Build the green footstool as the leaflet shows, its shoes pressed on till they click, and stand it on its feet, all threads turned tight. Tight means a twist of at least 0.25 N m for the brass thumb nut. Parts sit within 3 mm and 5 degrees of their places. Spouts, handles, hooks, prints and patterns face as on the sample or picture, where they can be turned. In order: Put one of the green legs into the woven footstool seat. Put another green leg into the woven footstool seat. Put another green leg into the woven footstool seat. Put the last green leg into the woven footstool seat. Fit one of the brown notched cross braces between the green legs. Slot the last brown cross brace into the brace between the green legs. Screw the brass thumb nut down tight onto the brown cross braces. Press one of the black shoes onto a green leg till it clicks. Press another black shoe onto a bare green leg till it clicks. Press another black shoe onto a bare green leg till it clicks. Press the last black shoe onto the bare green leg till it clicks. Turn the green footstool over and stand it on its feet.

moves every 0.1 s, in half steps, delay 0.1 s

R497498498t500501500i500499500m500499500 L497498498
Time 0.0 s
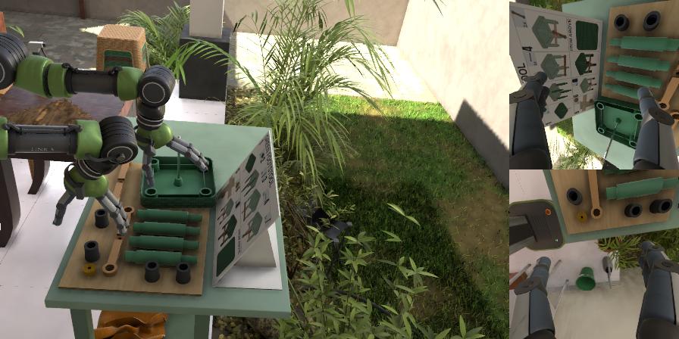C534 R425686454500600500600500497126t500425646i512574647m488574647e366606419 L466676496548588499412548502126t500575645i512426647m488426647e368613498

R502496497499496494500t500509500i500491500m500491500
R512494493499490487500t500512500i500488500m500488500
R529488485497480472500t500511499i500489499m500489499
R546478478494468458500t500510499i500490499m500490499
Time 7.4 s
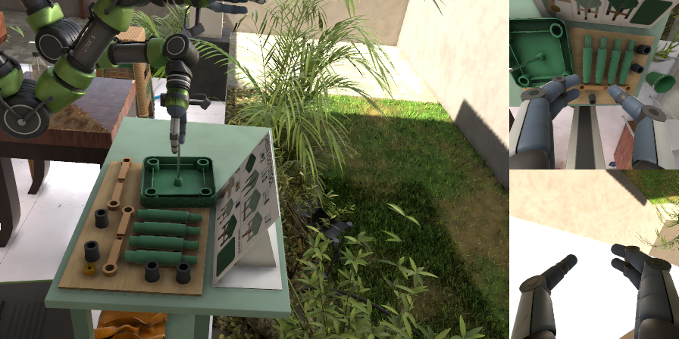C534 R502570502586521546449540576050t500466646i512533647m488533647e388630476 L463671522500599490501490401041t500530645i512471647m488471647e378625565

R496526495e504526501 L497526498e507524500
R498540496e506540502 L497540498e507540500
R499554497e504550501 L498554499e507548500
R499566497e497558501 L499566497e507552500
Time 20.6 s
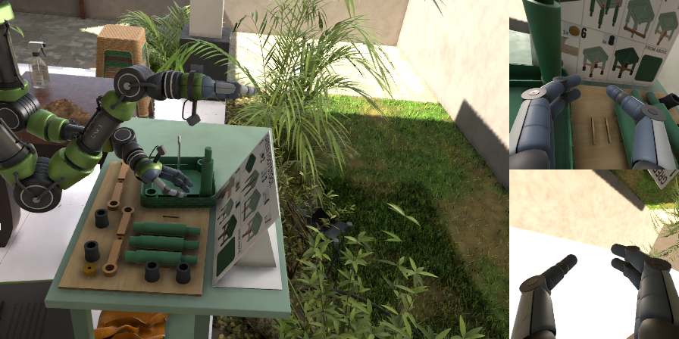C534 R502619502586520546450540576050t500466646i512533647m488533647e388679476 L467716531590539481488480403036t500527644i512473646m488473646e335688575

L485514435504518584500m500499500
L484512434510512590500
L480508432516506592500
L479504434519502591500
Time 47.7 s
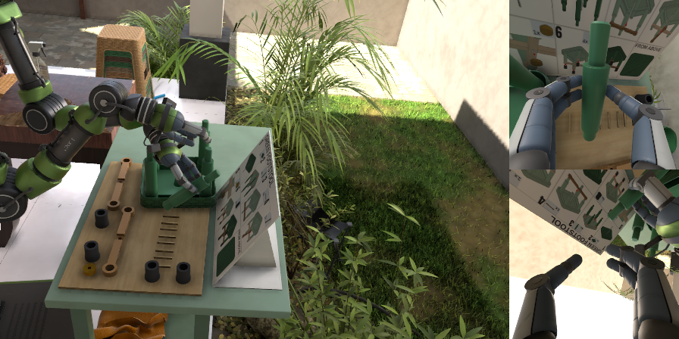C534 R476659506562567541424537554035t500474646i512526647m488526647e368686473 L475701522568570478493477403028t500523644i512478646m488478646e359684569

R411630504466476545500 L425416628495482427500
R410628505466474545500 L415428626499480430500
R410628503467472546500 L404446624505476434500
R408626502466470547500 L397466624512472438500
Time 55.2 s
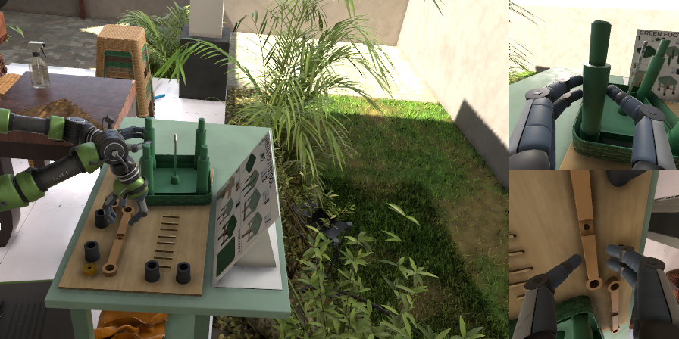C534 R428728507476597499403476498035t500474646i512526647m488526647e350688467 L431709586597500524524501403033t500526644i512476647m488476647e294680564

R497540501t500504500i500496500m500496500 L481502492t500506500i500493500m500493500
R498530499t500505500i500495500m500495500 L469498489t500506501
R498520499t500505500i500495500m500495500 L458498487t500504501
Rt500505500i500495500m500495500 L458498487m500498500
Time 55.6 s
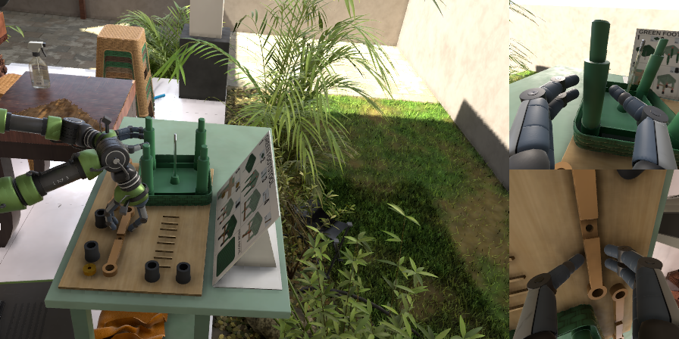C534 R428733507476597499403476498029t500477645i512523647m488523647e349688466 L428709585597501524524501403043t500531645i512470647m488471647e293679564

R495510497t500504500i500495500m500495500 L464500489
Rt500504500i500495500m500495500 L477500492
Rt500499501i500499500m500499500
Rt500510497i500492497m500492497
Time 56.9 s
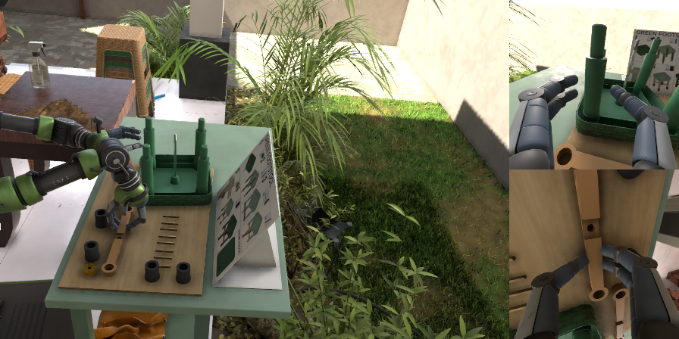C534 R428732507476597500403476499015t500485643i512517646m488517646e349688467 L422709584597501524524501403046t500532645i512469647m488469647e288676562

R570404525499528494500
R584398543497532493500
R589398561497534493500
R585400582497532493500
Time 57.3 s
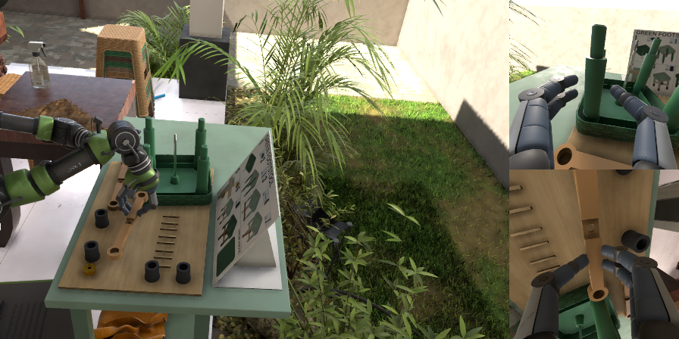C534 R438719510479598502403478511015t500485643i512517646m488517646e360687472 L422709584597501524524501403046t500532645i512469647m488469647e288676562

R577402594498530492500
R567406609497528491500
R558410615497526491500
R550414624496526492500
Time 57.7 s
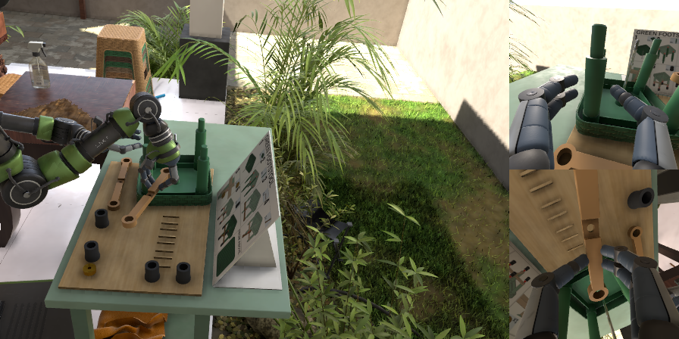C534 R451704524483598504405482527015t500485643i512517646m488517646e377682484 L422709584597501524524501403046t500532645i512469647m488469647e288676562

R542416628496526492500
R534420633495526489500
R528424636496528488500
R520434640494528487500
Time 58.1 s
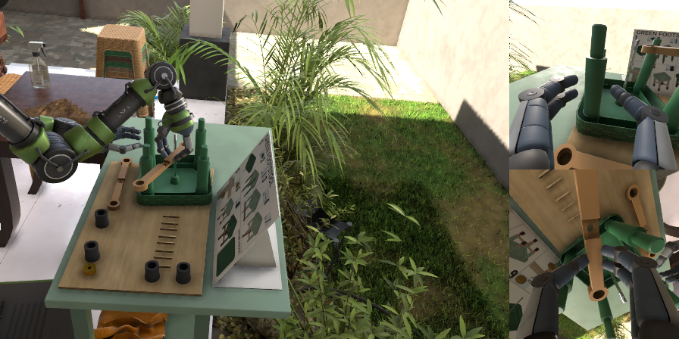C534 R458691544487599503410487541015t500485643i512517646m488517646e390673500 L422709584597501525525501403046t500532645i512469647m488469647e288676562

R515446641495530485500
R508466630495526485500
R502484609495522485500
R499500574498516489500
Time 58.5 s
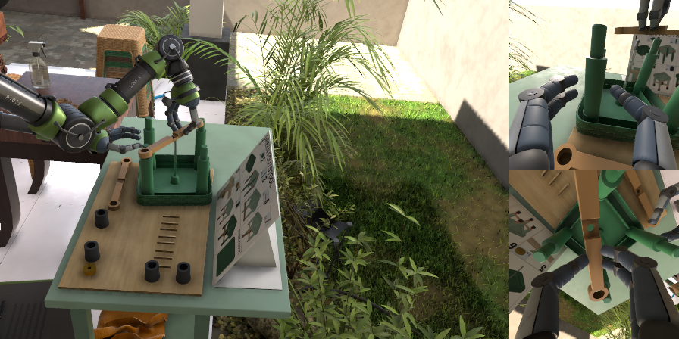C534 R462682566495600501416495554015t500485643i512517646m488517646e396661516 L422709584597501525525501403046t500532645i512469647m488469647e288676562

R497508544
hold
R498506506501502498500
R500502500
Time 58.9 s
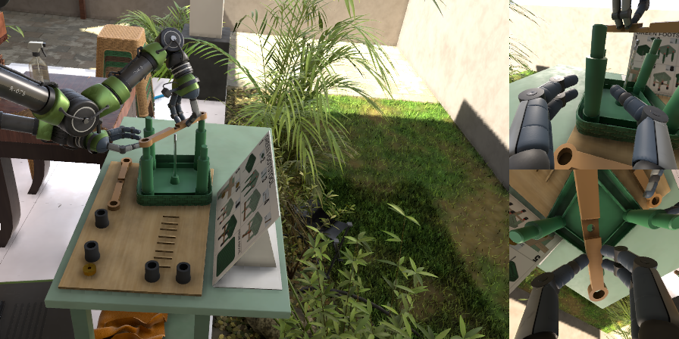C534 R462683576500600500420500560015t500485643i512517646m488517646e396655522 L422709584597501524524501403046t500532645i512469647m488469647e288676562

hold
hold
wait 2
R498498496502500501500
R498498496504500505500
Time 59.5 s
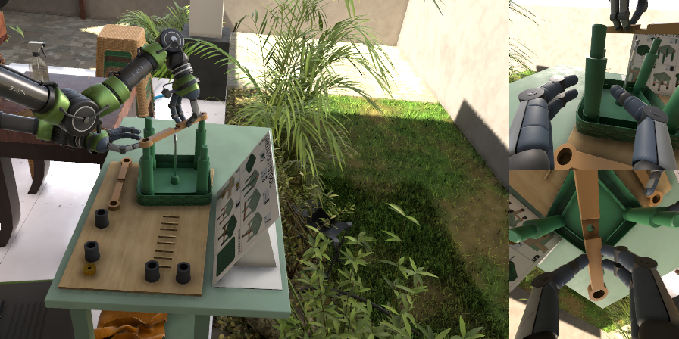C534 R462683576500600500420500560015t500485643i512517646m488517646e396655523 L422709584597501524524501403046t500532645i512469647m488469647e288676562

R499498497506500509500
R499498497508500510500
R501498498508500510500
R501498498508500510500
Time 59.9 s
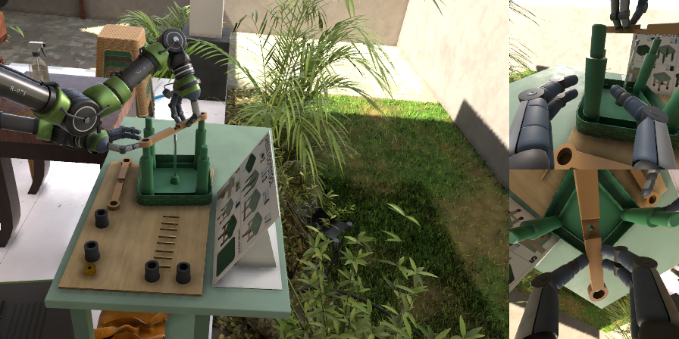C534 R462683576496600503420496560015t500485643i512517646m488517646e397655522 L422709584597501524524501403046t500532645i512469647m488469647e288676562

R501498498509500511500
R499500497509500511500
R501500496509500511500
R501500496508500513500
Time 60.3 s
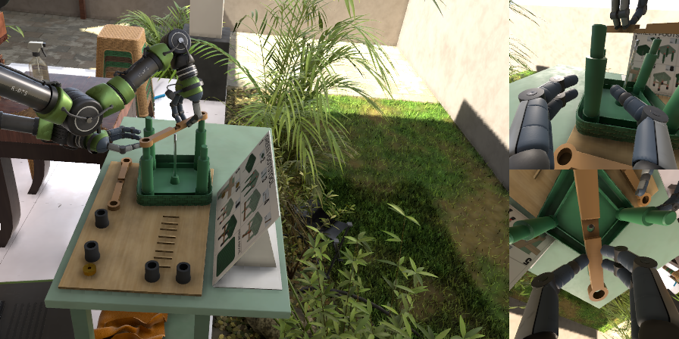C534 R462683576491599507421488560015t500485643i512517646m488517646e399654521 L422709584597501524524501403046t500532645i512469647m488469647e288676562

R502500497508500513500
R499500497507500512500
R499502497508500510500
R499504497t500524488i500475488m500475488
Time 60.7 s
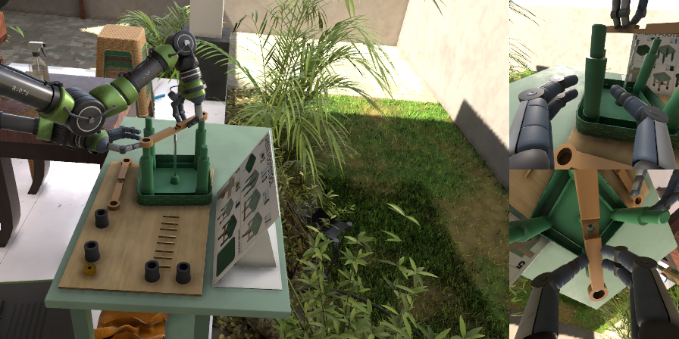C534 R463683576484598511422481559015t500485643i512517646m488517646e401653520 L422709584597501524524501403046t500532645i512469647m488469647e288676562

R499510497506500506500
R499516497
R498522496
R498526496
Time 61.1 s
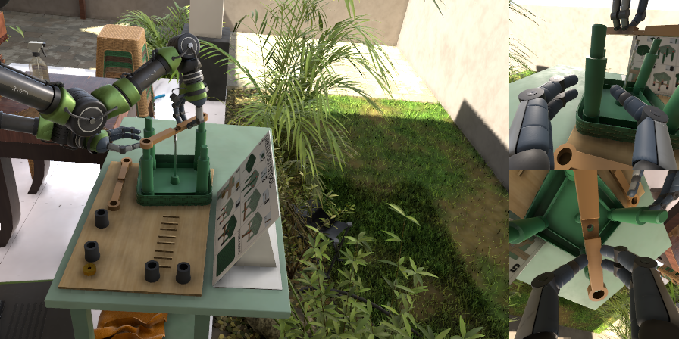C534 R463684576481597514422477559015t500484644i512517646m488517646e402653520 L422709584597501524524501403046t500532645i512469647m488469647e288676562

R498528496
R498532496
R498534496
R499536497
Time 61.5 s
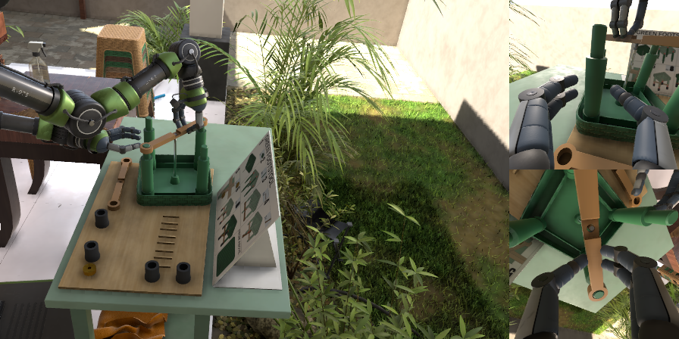C534 R463689576480597514423476558015t500484644i512517646m488517646e401654519 L422709584597501524524501403046t500532645i512469647m488469647e288676562

R498534499
R498528499
R497520498
hold
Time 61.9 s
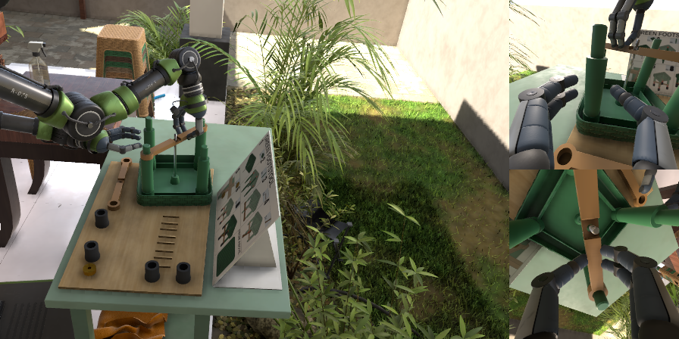C534 R463695576480597514423476559015t500484644i512517646m488517646e401655518 L422709584597501524524501403046t500532645i512469647m488469647e288676562

R498508496
hold
hold
R498506496t500519491i500481492m500481492 L493484503508496496500t500496500i500504500m500504500
R498502496t500507498i500493498m500493498 L487466506517492492500t500493499i500506499m500506499
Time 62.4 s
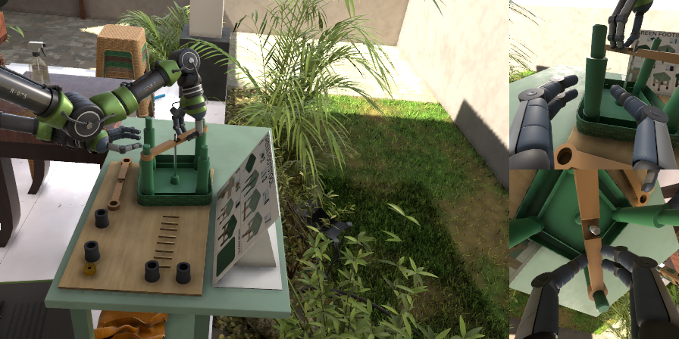C534 R463695576481597515422476558015t500485644i512517646m488517646e400655518 L422709584597500524524501403046t500532645i512469647m488469647e288676562

R498500496t500499500i500501500m500501500 L481432511534486484500t500497500i500503500m500503500
R498496496t500498500i500502500m500502500 L480404516550482478500t500491498i500507499m500507499
R497490498t500497500i500502500m500502500 L497378515563484470500t500501500i500499500m500500501
R496480495t500496500i500503500m500503500 L521366512572488464500i500499500m500499500
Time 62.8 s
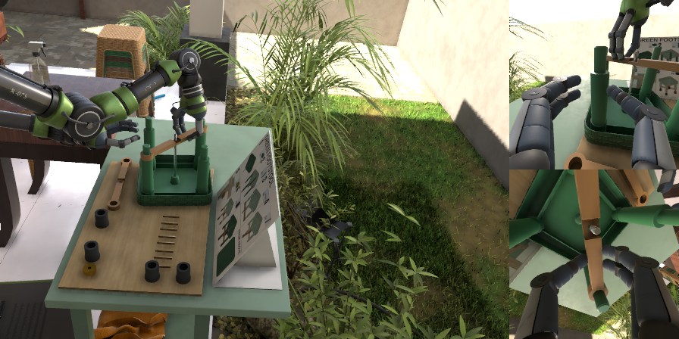C534 R463695576481597514423476558020t500483644i512519646m488519646e401655518 L420701586595491529530512405035t500526645i512474646m488474646e284674561

R494466491499496497500t500492501i500506500m500506500 L553366504577498460500t500504501
R492452480498492496500 L575374499580508459500
R487448451498484492500t500495501 L588386498580516462500m500499500
R482452419496478488500 L588398501580522466500
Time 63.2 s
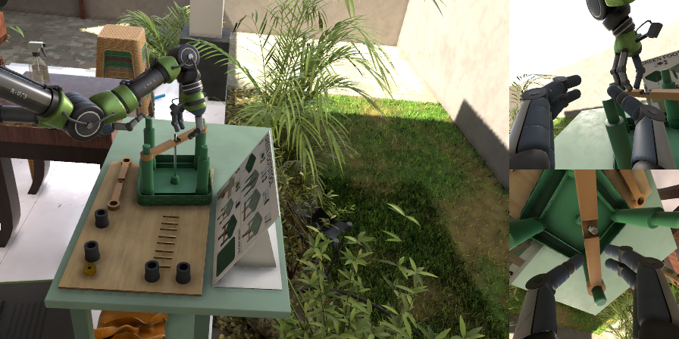C534 R463692576481597514422476558030t500477644i512523646m488523646e400656518 L424683587590465525538537415037t500528645i512473646m488473646e289676562

R482468382494476484500 L578412508582524470500
R481484358492478483500 L564426516585524477500
R481502344490484482500t500499500 L545440527587522481500
R475516342490488482500 L527452535586520485500
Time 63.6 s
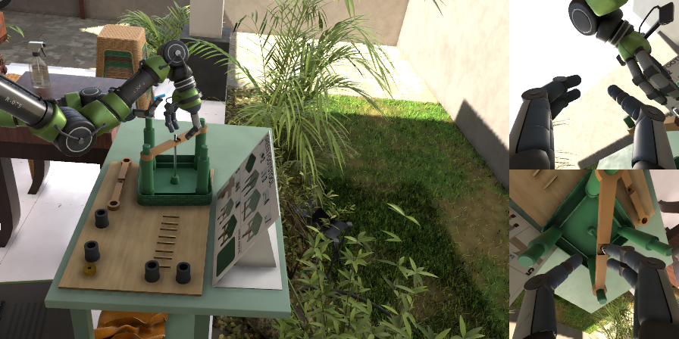C534 R461685564486598510415483550035t500474645i512526646m488526646e395665510 L437667587583444496539563433038t500528645i512473646m488473646e308684565

R458532350489492483500 L510464540587518488500
R438546366491492485500 L497472544588518491500
R411560391492488487500 L489478546588518491500
R391568421495484489500 L489482550588518491500
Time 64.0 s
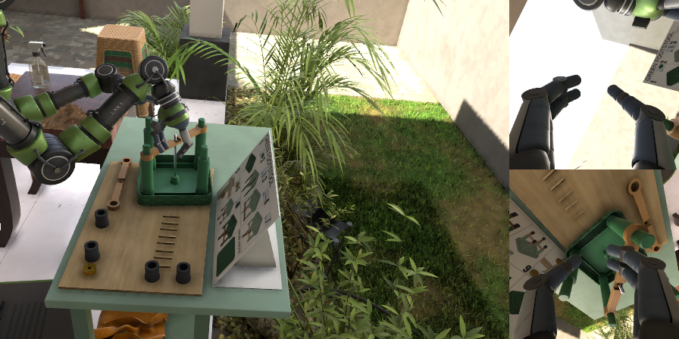C534 R457688540495600505411493544036t500473645i512526646m488526646e384677495 L442660591575447461540584463038t500528645i512473646m488473646e324687571

R372574458497476493500 L496484550585518491500
R362576491499472494500 L507486548581518494500
R361576518499466497500 L515486539565514495500
R364576539501462498500 L519488529549510499500
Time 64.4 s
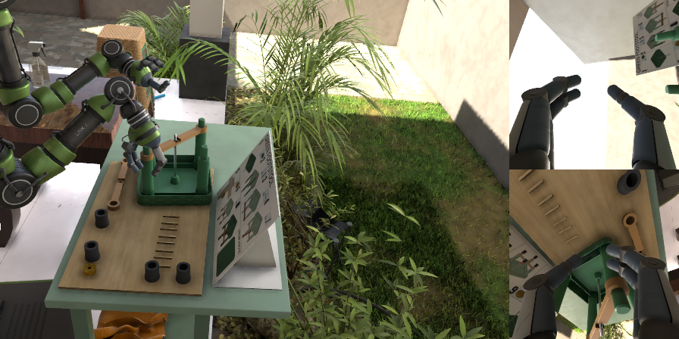C534 R438700529501600502406500534036t500473645i512526646m488526646e365686481 L441657599567472431543590505038t500528645i512473646m488473646e337688581

R377580560502458501500 L513490516529506500500
R392582577501456503500 L507494507
R422584590498458503500
R451580597496464502500
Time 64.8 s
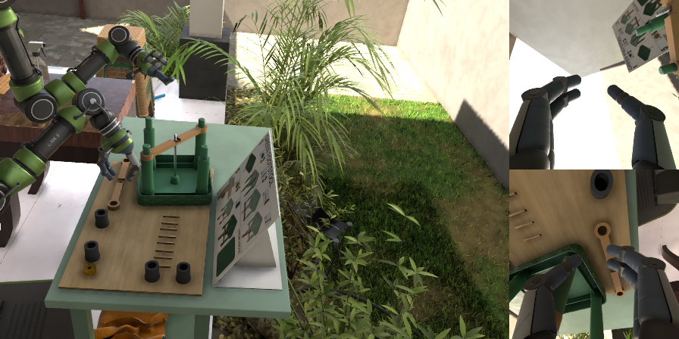C534 R419712537501600502401501514036t500473645i512526646m488526646e354688472 L443656603563487424544587522038t500528645i512473646m488473646e344686588

R480566585497472501500
R496548567497480501500
R502528540
hold
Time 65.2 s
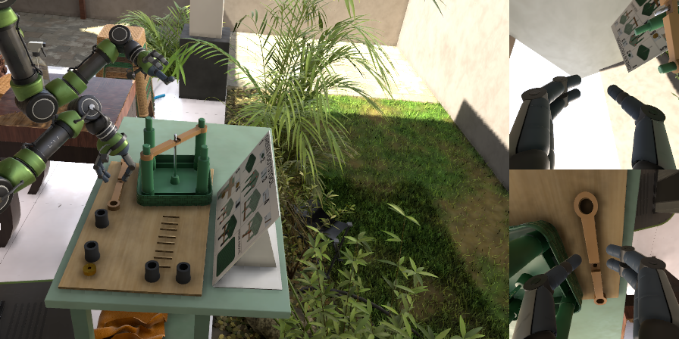C534 R413723551500600500400500497036t500473645i512526646m488526646e355687476 L444656604563487424544587522038t500528645i512473646m488473646e344686588

R501504506
hold
hold
hold
R498508499
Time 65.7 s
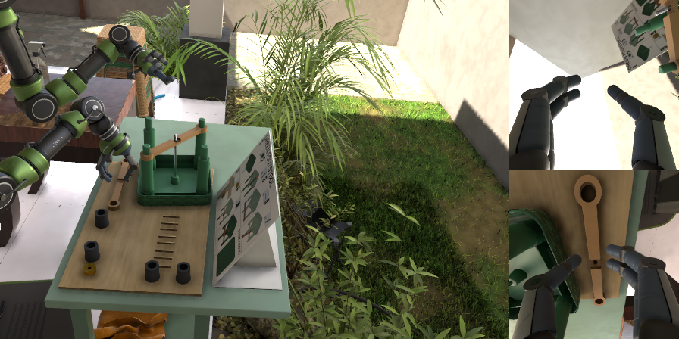C534 R414725553500600500400500494036t500473645i512526646m488526646e356687477 L444656603563487424544587522038t500528645i512473646m488473646e344686588

R498516499
R500530500
R500540500
R500542500
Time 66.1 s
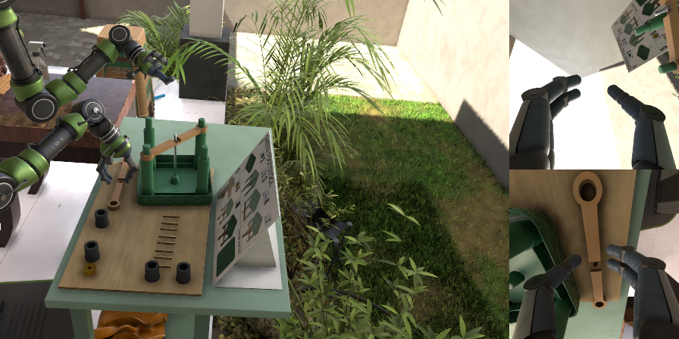C534 R414728554500600500400500494036t500473645i512526646m488526646e356687477 L444656603563487424544587522038t500528645i512473646m488473646e344686588

R498540499t500503500i500496500m500497500
R498528499t500504500m500496500
R498520499t500504500i500496500m500496500
Rt500504500i500496500m500496500
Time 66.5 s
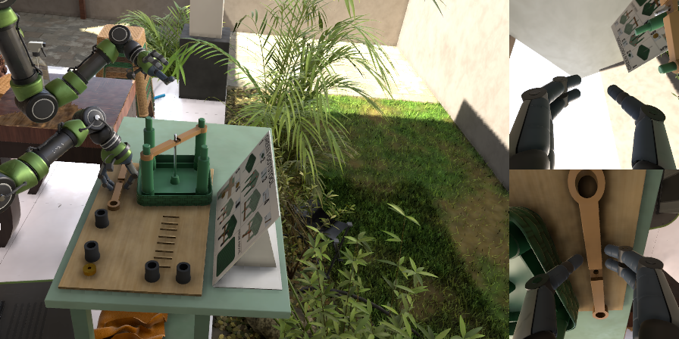C534 R414733554500600500400500494030t500476645i512523646m488523646e355687477 L444656603563487424544587522038t500528645i512473646m488473646e344686588

Rt500504500i500496500m500496500
Rt500504500i500496500m500496500
Rt500504500i500496500m500496500
Rt500504500i500496500m500496500
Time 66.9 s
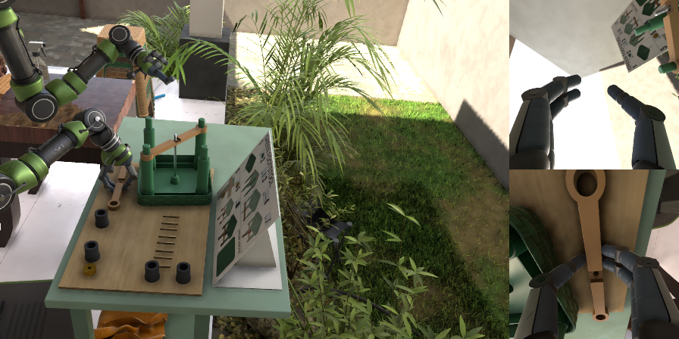C534 R414734554500600500400500494021t500480645i512518646m488519646e355687477 L444656603563487424544587522038t500528645i512473646m488473646e344686588

Rt500499500i500496500m500496500
Rt500510496i500492497m500493497
Rt500522490i500484493m500485493
R498498499t500530484i500478490m500478490
R498488499502500501500
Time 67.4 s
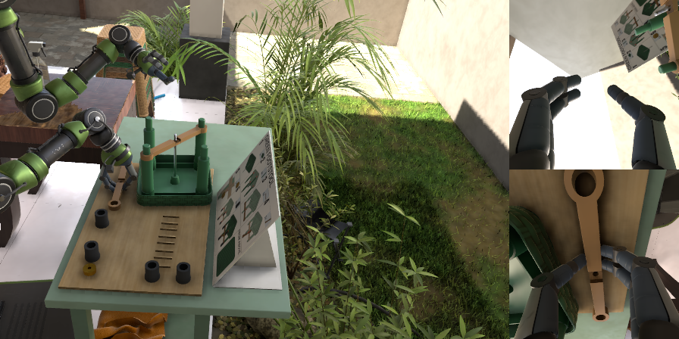C534 R414734554500600500400500494016t500483644i512516646m488516646e355687477 L444656603563487424544587522038t500528645i512473646m488473646e344686588

R498474499503500502500
R501446503507502507500t500527486i500477490m500477490
R502416508513504516500
R508384517526508529500
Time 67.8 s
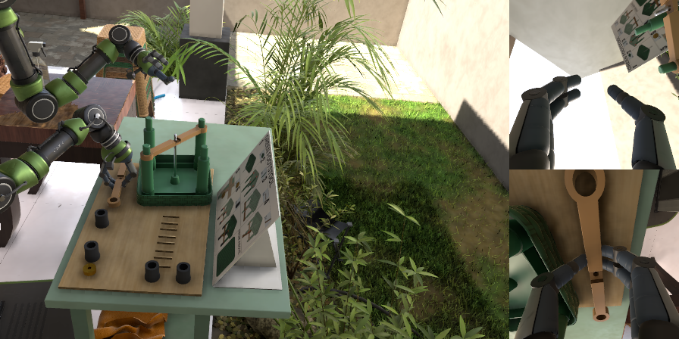C534 R414730554498600502400498495015t500484644i512516646m488516646e356687477 L444656603563487424544587522038t500528645i512473646m488473646e344686588

R515360522537510541500
R526348519550514552500
R538344515555516558500
R552352508557520562500
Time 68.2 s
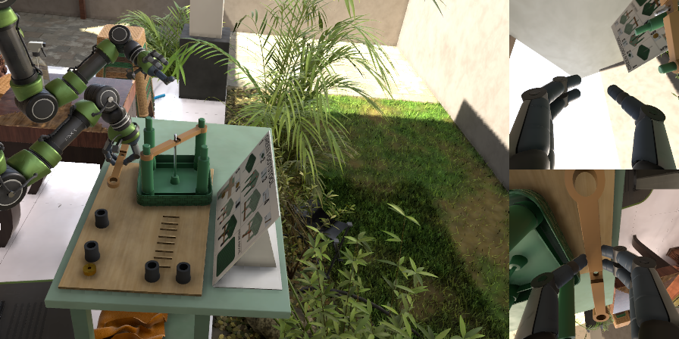C534 R415713558481597518402481498015t500484644i512516646m488516646e361686481 L443656603563487424544587522038t500528645i512473646m488473646e344686588

R564362504559522563500
R575378502557524566500
R583392505556524568500
R588402515552522570500
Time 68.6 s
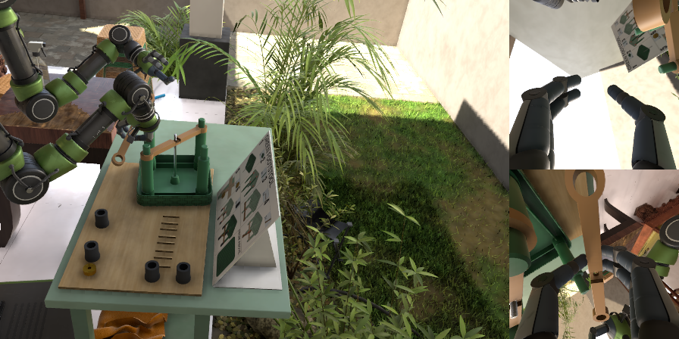C534 R425688561454572552415447498015t500484644i512516646m488516646e374683486 L444656603563487424544587522038t500528645i512473646m488473646e344686588

R590406531549522571500
R583406555546516569500
R571408573540512562500
R545420585533506548500
